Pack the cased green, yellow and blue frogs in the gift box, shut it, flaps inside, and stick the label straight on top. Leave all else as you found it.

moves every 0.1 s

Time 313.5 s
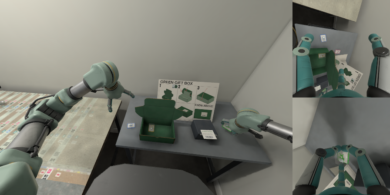C541 R640650347535589530409540490038t500492646i507504646m445533647e637572266 L461598363495588547442459570142t500582647i571459647m429459647e405578315 E506541

R443460495498486501500
R438466495498485501500
R435471496499486501500
R433476496499486501500
R431480497499487501500
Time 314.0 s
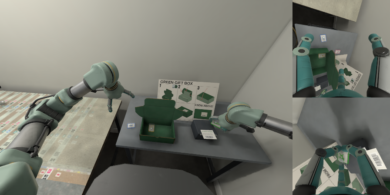C541 R614638345528590535412538471038t500492646i507504646m445533647e637567268 L461598363495588547442460570142t500582647i571459647m429459647e405578315 E506541

R430485498499487501500
R430489499500487501500
R430493500500487500500
R430496500500487500500e475503537
R429499501500487500500
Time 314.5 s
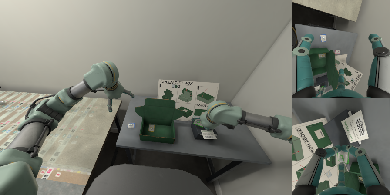C541 R586635345521590539419538455038t500492646i507504646m445533647e630568279 L461598363495588547442459570142t500582647i571459647m429459647e405578315 E506541

R429501502500486500500
R429503503501486500500
R430504504501486500500
R430506505501486500500
R431508505501486500500
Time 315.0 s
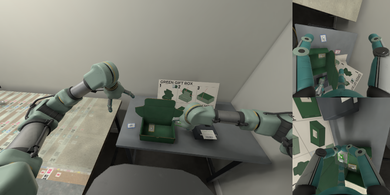C541 R557637347513590543430539440038t500492646i507504646m445533647e616572295 L461598363495588547442460570142t500582647i571459647m429459647e406578315 E506541

R433510506502484500500
R439511506502484500500
R454514506502487500500
R470515505502492500500
R485512503
